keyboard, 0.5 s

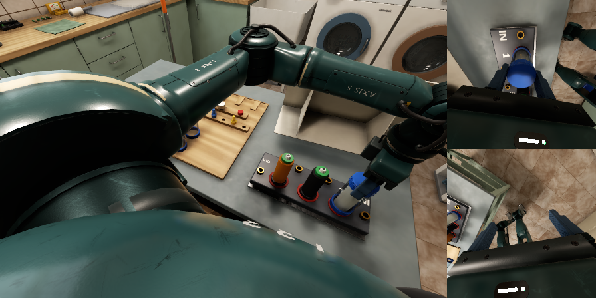R 444 223 -140, 2 100 0, 31 -1 -95, 110. L 313 371 215, -1 100 1, -70 0 -71, 53. Base. Head 50 49. Camera 518, 0 76 65, 100 0 0

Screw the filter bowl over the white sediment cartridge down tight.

L> k1 e50 x5
